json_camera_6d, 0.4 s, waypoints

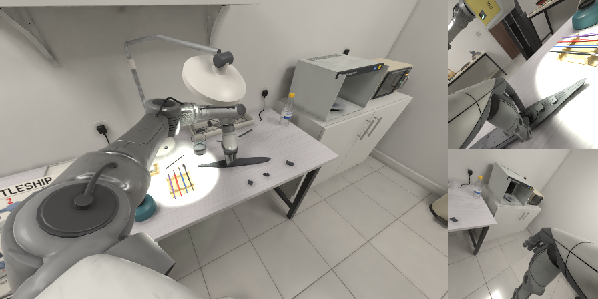R 559 73 325, 0 75 66, 57 -55 62, 104, tips 9 -10 133, 25 112 135, 7 113 135, -11 113 131. L 15 57 848, 0 75 66, -18 -65 74, 4, tips 17 -36 122, 18 -66 123, 7 -47 75, -11 -44 66. Base. Head 34 41. Camera 627, 0 -75 -66
{"right": {"position": [0.559, 0.073, 0.325], "rotation": [-0.825, -0.373, 0.425, 0.565, -0.546, 0.619], "gripper": 0.104, "thumb": [0.009, -0.010, 0.133], "index": [0.025, 0.112, 0.135], "middle": [0.007, 0.113, 0.135], "ring": [-0.011, 0.113, 0.131]}, "left": {"position": [0.015, 0.057, 0.848], "rotation": [-0.984, 0.120, -0.131, -0.178, -0.653, 0.736], "gripper": 0.004, "thumb": [0.017, -0.036, 0.122], "index": [0.018, -0.066, 0.123], "middle": [0.007, -0.047, 0.075], "ring": [-0.011, -0.044, 0.066]}, "base": [0.000, 0.000, 0.000], "head": [0.602, 0.720]}

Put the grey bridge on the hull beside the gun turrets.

{"right": {"position": [0.559, 0.072, 0.326], "rotation": [-0.825, -0.373, 0.425, 0.565, -0.546, 0.618], "gripper": 0.104, "thumb": [0.009, -0.010, 0.133], "index": [0.025, 0.112, 0.135], "middle": [0.007, 0.113, 0.135], "ring": [-0.011, 0.113, 0.131]}, "left": {"position": [0.015, 0.060, 0.850], "rotation": [-0.984, 0.120, -0.133, -0.179, -0.647, 0.741], "gripper": 0.002, "thumb": [0.017, -0.038, 0.122], "index": [0.018, -0.063, 0.122], "middle": [0.007, -0.047, 0.075], "ring": [-0.011, -0.044, 0.067]}, "base": [0.000, 0.000, 0.000], "head": [0.601, 0.720]}
